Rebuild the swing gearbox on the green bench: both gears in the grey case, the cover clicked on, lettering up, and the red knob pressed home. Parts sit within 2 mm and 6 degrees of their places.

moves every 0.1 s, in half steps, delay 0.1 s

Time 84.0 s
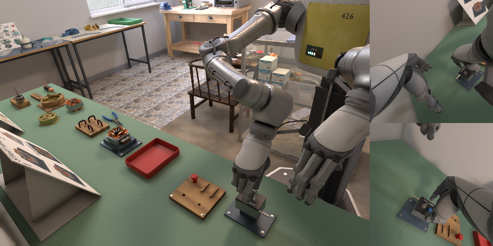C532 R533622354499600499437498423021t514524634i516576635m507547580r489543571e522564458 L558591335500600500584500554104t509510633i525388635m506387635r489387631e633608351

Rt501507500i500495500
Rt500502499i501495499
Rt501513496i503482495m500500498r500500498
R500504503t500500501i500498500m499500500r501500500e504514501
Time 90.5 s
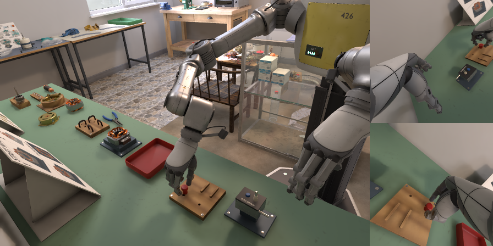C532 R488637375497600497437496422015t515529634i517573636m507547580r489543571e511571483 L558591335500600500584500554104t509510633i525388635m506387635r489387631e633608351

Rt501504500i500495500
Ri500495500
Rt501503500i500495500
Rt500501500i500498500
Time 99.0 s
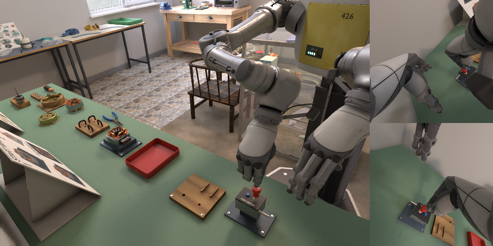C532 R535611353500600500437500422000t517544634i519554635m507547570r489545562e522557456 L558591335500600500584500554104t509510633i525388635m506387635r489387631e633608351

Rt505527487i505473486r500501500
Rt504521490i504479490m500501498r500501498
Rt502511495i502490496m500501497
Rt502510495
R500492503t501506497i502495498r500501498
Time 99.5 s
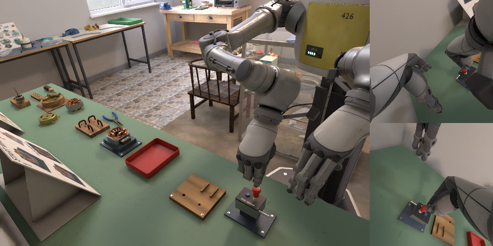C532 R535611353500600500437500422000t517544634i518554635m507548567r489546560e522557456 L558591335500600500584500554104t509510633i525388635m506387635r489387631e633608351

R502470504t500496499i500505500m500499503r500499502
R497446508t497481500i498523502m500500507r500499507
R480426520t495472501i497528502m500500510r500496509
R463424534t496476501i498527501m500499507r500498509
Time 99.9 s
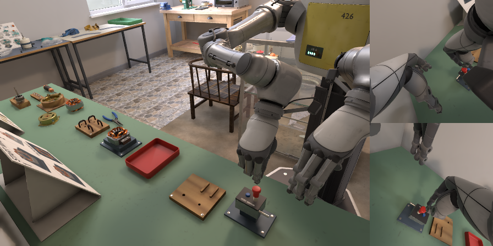C532 R535606353500600500437500422000t517539633i519561636m507548569r489545561e522554456 L558591335500600500584500554104t509510633i525388635m506387635r489387631e633608351

R459440539t498488500i499514499m500500504r500499506
R464464533m500499505
R480484520i500500499e490504515
Rt500501500
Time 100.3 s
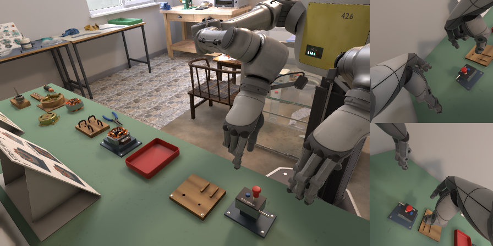C532 R527594359500600500437499422035t513516634i516587636m507548577r489543571e516548463 L558591335500600500584500554104t509510633i525388635m506387635r489387631e633608351

hold
Ri499499500
Ri500499500
hold
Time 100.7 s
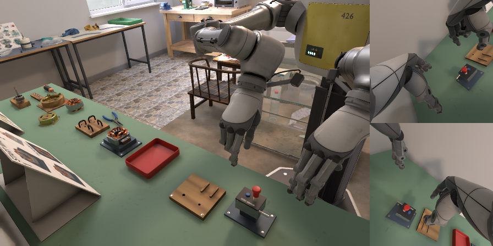C532 R527594360500600500437500422033t513517634i516586636m507547580r489543571e516548463 L558591335500600500584500554104t509510633i525388635m506387635r489387631e633608351

hold
Ri500499500
Rt500501500
hold
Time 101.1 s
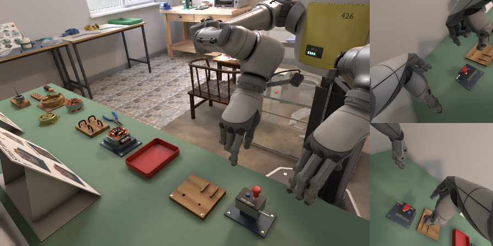C532 R527594360500600500437500422033t513517634i516585636m507547580r489543571e516548463 L558591335500600500584500554104t509510633i525388635m506387635r489387631e633608351

hold
hold
hold
hold
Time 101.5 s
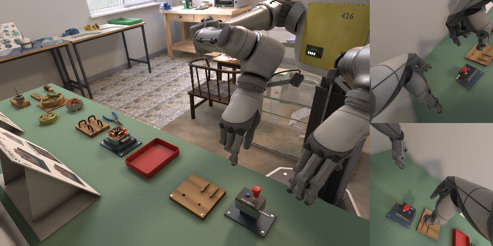C532 R527594360500600500437500422032t513517634i516584636m507547580r489543571e516548463 L558591335500600500584500554104t509510633i525388635m506387635r489387631e633608351

done
